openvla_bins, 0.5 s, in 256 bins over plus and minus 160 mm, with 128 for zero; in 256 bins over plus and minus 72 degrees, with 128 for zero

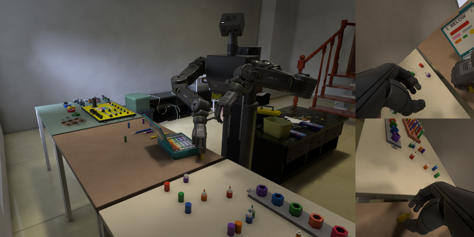R 110 140 1070, 0 95 31, -9 31 -95, 21, tips 13 22 105, 20 56 106, 5 56 105, -9 34 55, -18 33 50. L 181 4 954, 0 95 31, 79 -19 58, 18, tips 13 -24 105, 20 -54 105, 5 -55 106, -8 -34 56, -18 -33 49. Base. Camera 517, 0 -95 -31

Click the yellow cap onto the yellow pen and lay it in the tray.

128 138 131 128 128 128 67 128 128 128 128 128 128 128 128 128 128 128 128 128 128 128 128 128 128 128 128 128 56 128 128 128 128 128 128 128 128 128 128 128 128 128 128 128 128 128 128
